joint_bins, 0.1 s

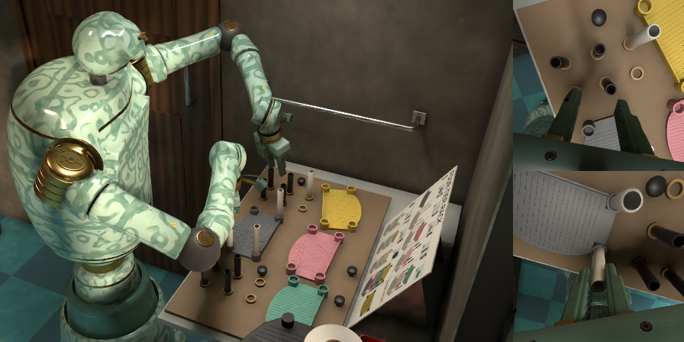R joints 72 12 -81 108 110 -125 122, 371 5 116, 1 0 -100, 24 -97 0, 17. L joints 112 42 -121 112 104 -84 139, 479 231 143, 16 15 -98, 69 -72 1, 40. Torso joints 316. Base. Camera 552 -1130 1114, -8 81 -59, 99 11 2

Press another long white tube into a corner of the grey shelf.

128 128 130 129 131 124 131 0 128 128 128 129 128 128 129 92 128 128 128 128
